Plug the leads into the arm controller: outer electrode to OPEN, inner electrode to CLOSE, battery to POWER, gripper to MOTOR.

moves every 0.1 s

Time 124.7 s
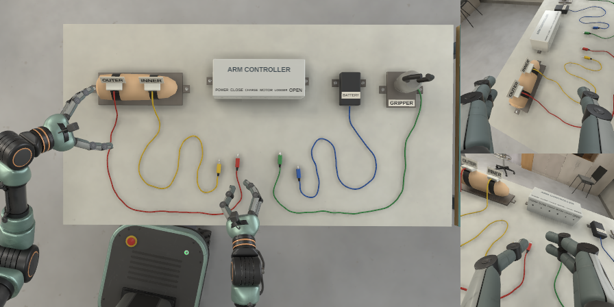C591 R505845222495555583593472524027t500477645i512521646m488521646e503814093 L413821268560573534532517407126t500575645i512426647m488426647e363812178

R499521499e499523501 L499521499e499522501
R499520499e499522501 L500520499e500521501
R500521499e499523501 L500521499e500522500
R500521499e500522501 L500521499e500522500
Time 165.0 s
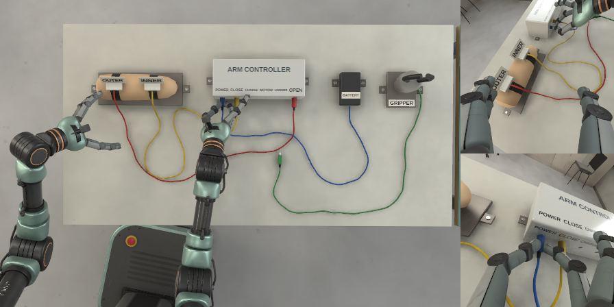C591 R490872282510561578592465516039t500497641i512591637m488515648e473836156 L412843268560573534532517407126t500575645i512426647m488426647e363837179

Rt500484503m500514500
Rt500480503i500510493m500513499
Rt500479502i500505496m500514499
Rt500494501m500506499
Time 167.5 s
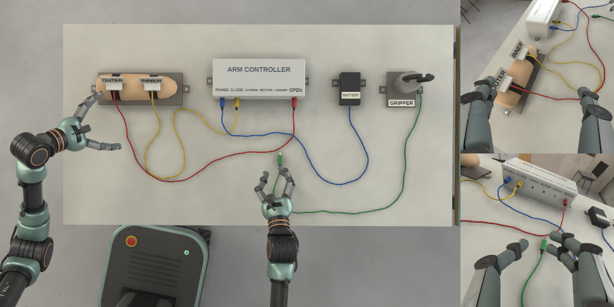C591 R531867229494555583592471526030t500478645i512527647m488521647e523831103 L413843268560573534532517407126t500575645i512426647m488426647e363837179

R524513481t500500501i500497500m500500499
R515513488t500499501i500495500m500501500
R507511495
R502506499i500497500
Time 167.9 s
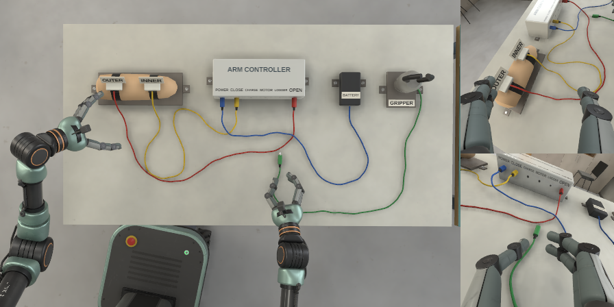C591 R537873225494555583592471526027t500478646i512523647m488521646e528826099 L413843268560573534532517407126t500575645i512426647m488426647e363837179

Rt500499500
R499499499
hold
R499499500
R499500506500499500500
R498502514500498500500
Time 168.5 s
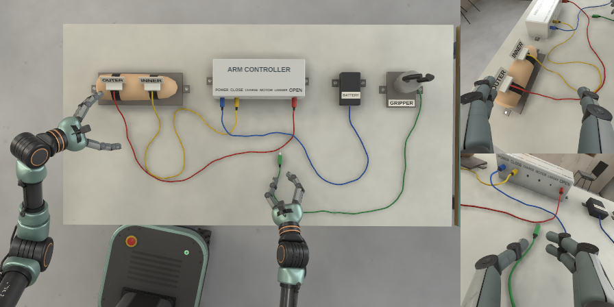C591 R537873226494555583592471526027t500477646i512522646m488521646e527827100 L413843268560573534532517407126t500575645i512426647m488426647e363837179

R498505521500498500500
R498508525499497500500
R499512521
R499514515500499500500
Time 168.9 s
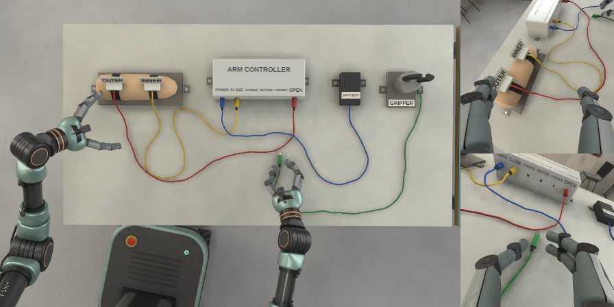C591 R536877235490555583591472530027t500477646i512522646m488521646e521833111 L413843268560573534532517407126t500575645i512426647m488426647e363837179

R499513507
R499509502
hold
hold
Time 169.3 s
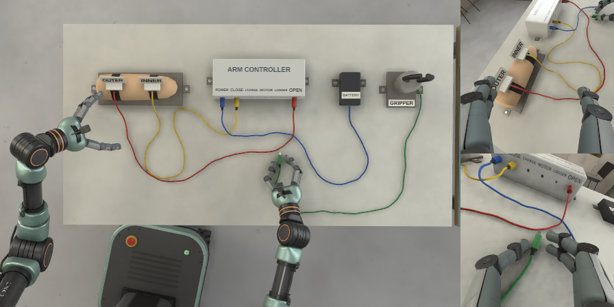C591 R536880238490555583591472530026t500479645i512522646m488521646e518835114 L413843268560573534532517407126t500575645i512426647m488426647e363837179

R500502499
Rt500498500
Rt500503500i500496500m500496500
R501502500t500504500i500495500
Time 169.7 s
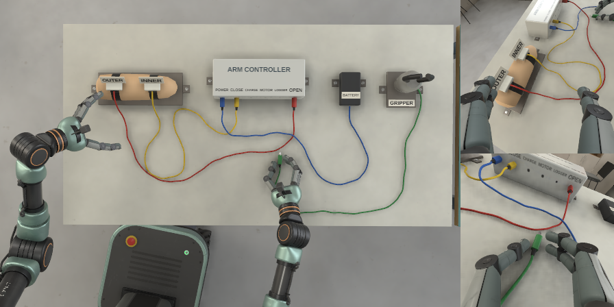C591 R536881238490555583591472530023t500480645i512520647m488520646e518835114 L413843268560573534532517407126t500575645i512426647m488426647e363837179

R501502501i500495500m500496500
Rt500504500i500495500m500496500
Rt500503501i500495500m500496500
Rt500503501i500495500m500496500
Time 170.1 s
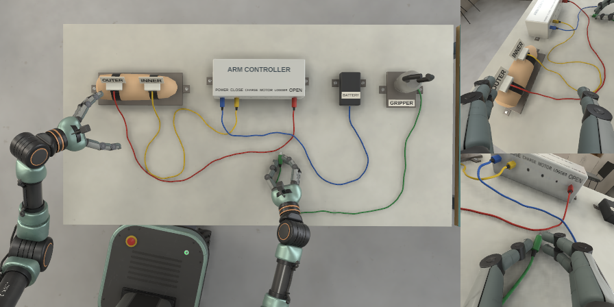C591 R536881238490555583591472530013t500485645i512514647m488515646e518835115 L413843268560573534532517407126t500575645i512426647m488426647e363837179

Rt500504500i500495500m500495500
Rt500505500i500495500m500495500
Rt500505500i500495500m500495500
Rt500502500i500495500m500497500
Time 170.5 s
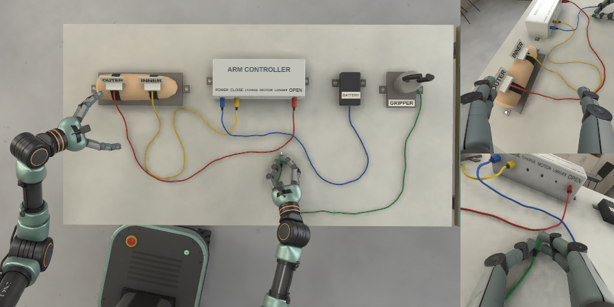C591 R536881238490555583591471530005t500489646i512509647m488513647e518835115 L413843268560573534532517407126t500575645i512426647m488426647e363837179

Rt500499500i500495500m500499500
Rt500512494i500492496m500489495
Rt500525486i500484490m500479490
Rt500532479i500478486m500471485
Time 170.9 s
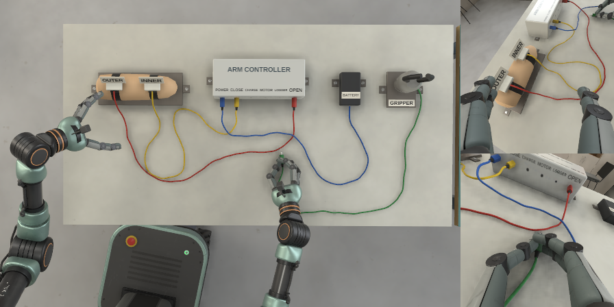C591 R536881238490555583591471530000t500494643i512500643m488513647e518835115 L413843268560573534532517407126t500575645i512426647m488426647e363837179

Rt500528481i500482489m500470484
Rt500526483
Rt500525484i500485491m500469483
Ri500508504
Ri500515503
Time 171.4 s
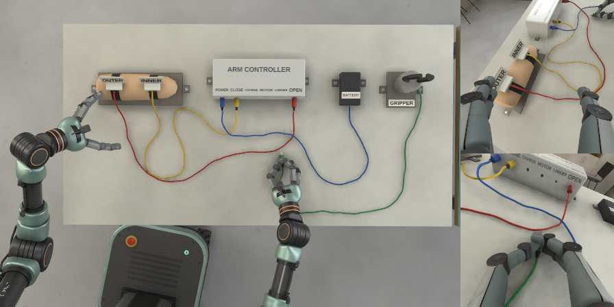C591 R536881238490555583591471530000t500495643i512500643m488514647e518835115 L413843268560573534532517407126t500575645i512426647m488426647e363837179

Ri500519505
Rt500523485i500525507m500467482
Rt500521486i500525506
Ri500526503
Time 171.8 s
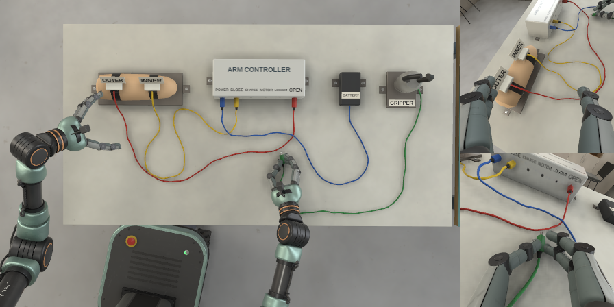C591 R536881238490555583591471530006t500498642i512526650m488516648e518835115 L413843268560573534532517407126t500575645i512426647m488426647e363837179

Ri500526500
Ri500526498
Rt500520486i500526496
Ri500526493
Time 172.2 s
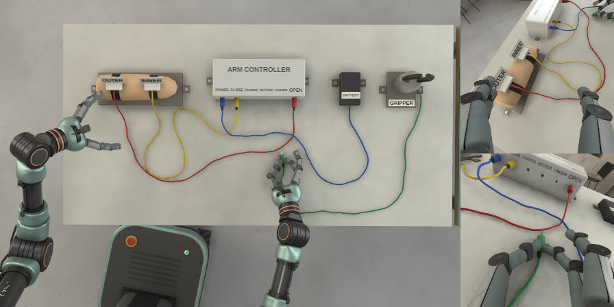C591 R536881238490555583591471530022t500498642i512558650m488515648e518835115 L413843268560573534532517407126t500575645i512426647m488426647e363837179

Ri500526491
Rt500520487i500525489
hold
R500500498
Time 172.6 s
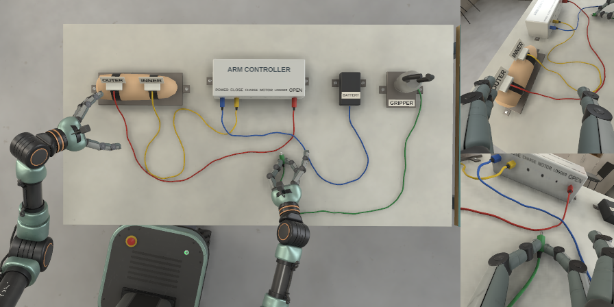C591 R536881238490555583591471530036t500498642i512587639m488516648e518835115 L413843268560573534532517407126t500575645i512426647m488426647e363837179

R500497493
R500492488
R500480486500501499500
R498470490499502499500
